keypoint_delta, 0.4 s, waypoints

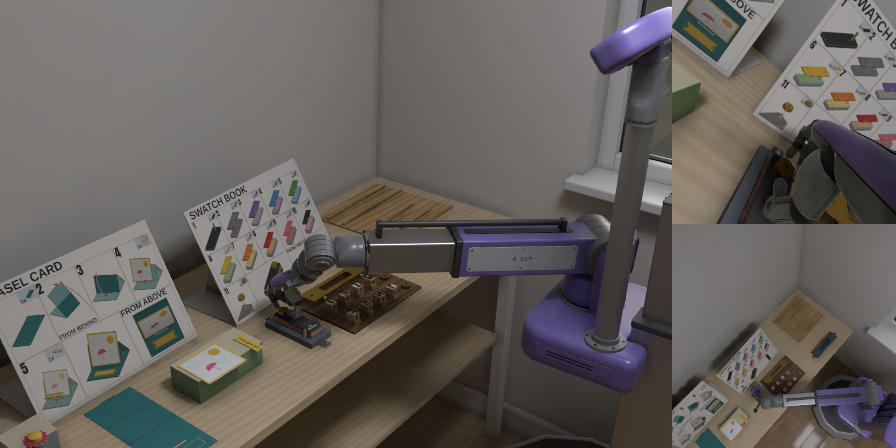R -127 1102 1733, 1 100 1, -72 0 69, 14, tips 17 24 104, 17 72 105, 7 36 86, -9 31 78, -18 32 70. Base. Camera 1135, 0 45 90, 100 0 0

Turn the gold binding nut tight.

R500500502503499525493499472t500500500i500500501m500499499r500500500l500500501 B500500500
